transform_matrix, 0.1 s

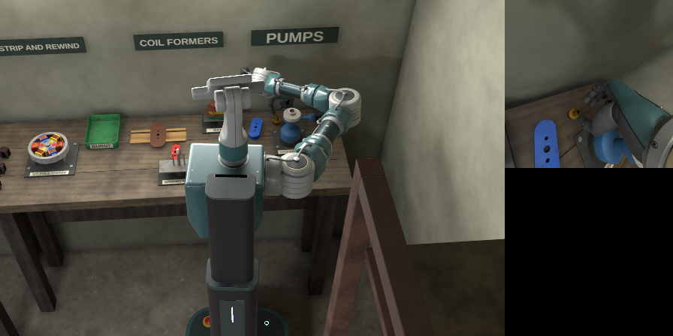R 629 -133 70, 0 0 -100, 69 -73 0, 30, tips 15 26 124, 24 70 125, 6 71 125, -10 40 65, -21 39 58. Base. Camera -1061 -72 1545, 69 1 -73, 3 -100 1
matrix: 0.725 0.689 -0.002 0.629 0.689 -0.725 -0.002 -0.133 -0.003 0.000 -1.000 0.070; gripper: 0.030; thumb: 0.015 0.026 0.124; index: 0.024 0.070 0.125; middle: 0.006 0.071 0.125; ring: -0.010 0.040 0.065; little: -0.021 0.039 0.058
base: 0.000 0.000 0.000

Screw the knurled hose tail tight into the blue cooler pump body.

matrix: 0.725 0.688 -0.002 0.630 0.688 -0.725 -0.002 -0.133 -0.002 0.000 -1.000 0.069; gripper: 0.037; thumb: 0.014 0.021 0.124; index: 0.024 0.073 0.126; middle: 0.006 0.072 0.126; ring: -0.010 0.041 0.066; little: -0.021 0.039 0.059
